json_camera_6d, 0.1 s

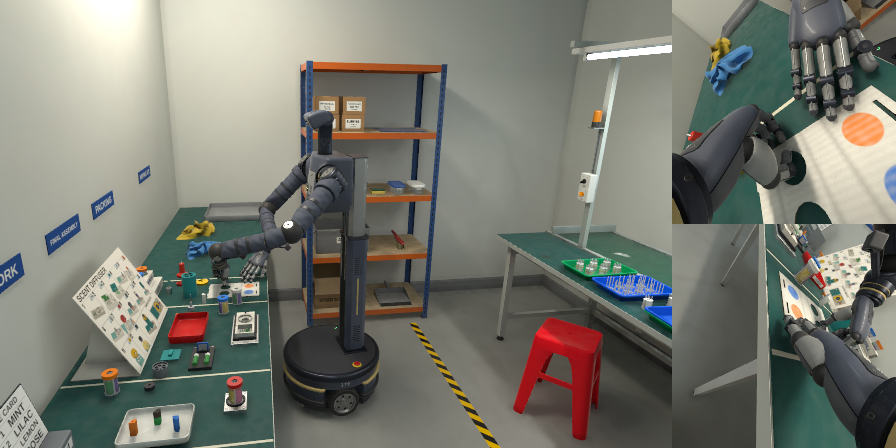R -367 262 2066, -22 95 22, -28 15 -95, 31, tips 55 104 74, 27 144 96, 5 154 101, -18 145 97, -40 122 87. L -487 270 1954, -2 96 28, 16 28 -95, 6, tips 18 -29 108, 19 -57 109, 6 -44 68, -10 -41 60, -21 -40 54. Base. Camera 1620, 2 -96 -29
{"right": {"position": [-0.367, 0.262, 2.066], "rotation": [0.937, 0.264, -0.230, -0.276, 0.154, -0.949], "gripper": 0.031, "thumb": [0.055, 0.104, 0.074], "index": [0.027, 0.144, 0.096], "middle": [0.005, 0.154, 0.101], "ring": [-0.018, 0.145, 0.097], "little": [-0.040, 0.122, 0.087]}, "left": {"position": [-0.487, 0.270, 1.954], "rotation": [0.987, -0.026, 0.160, 0.161, 0.282, -0.946], "gripper": 0.006, "thumb": [0.018, -0.029, 0.108], "index": [0.019, -0.057, 0.109], "middle": [0.006, -0.044, 0.068], "ring": [-0.010, -0.041, 0.060], "little": [-0.021, -0.040, 0.054]}, "base": [0.000, 0.000, 0.000]}

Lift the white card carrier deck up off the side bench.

{"right": {"position": [-0.366, 0.280, 2.078], "rotation": [0.943, 0.266, -0.201, -0.273, 0.274, -0.922], "gripper": 0.016, "thumb": [0.056, 0.104, 0.074], "index": [0.035, 0.130, 0.109], "middle": [0.009, 0.133, 0.119], "ring": [-0.018, 0.145, 0.098], "little": [-0.040, 0.123, 0.084]}, "left": {"position": [-0.487, 0.274, 1.953], "rotation": [0.986, -0.010, 0.165, 0.161, 0.286, -0.945], "gripper": 0.000, "thumb": [0.018, -0.035, 0.103], "index": [0.020, -0.046, 0.102], "middle": [0.006, -0.044, 0.065], "ring": [-0.010, -0.041, 0.059], "little": [-0.021, -0.041, 0.053]}, "base": [0.000, 0.000, 0.000]}
